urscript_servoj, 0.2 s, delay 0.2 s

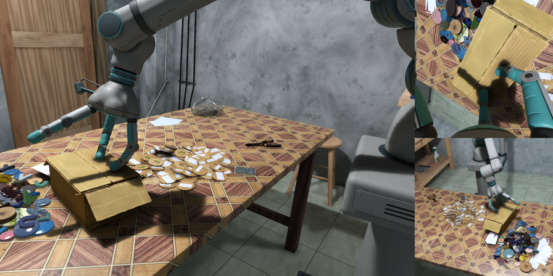R joints -26 40 15 65 20 49 121, 669 329 120, 10 33 -94, -26 -90 -34, 133, tips 0 -148 150, 35 20 179, -35 20 178. Camera 136 779 412, 46 -83 -33, -86 -50 7
servoj([-0.4598, 0.6942, 0.2546, 1.1307, 0.3408, 0.8489, 2.1152])
rq_move(71)
set_thumb([0.000, -0.148, 0.150])
set_index([0.035, 0.020, 0.179])
set_middle([-0.035, 0.020, 0.178])

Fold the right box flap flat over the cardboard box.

servoj([-0.4584, 0.6656, 0.2495, 1.1436, 0.3386, 0.8698, 2.1204])
rq_move(69)
set_thumb([0.000, -0.144, 0.154])
set_index([0.039, 0.023, 0.178])
set_middle([-0.040, 0.023, 0.178])
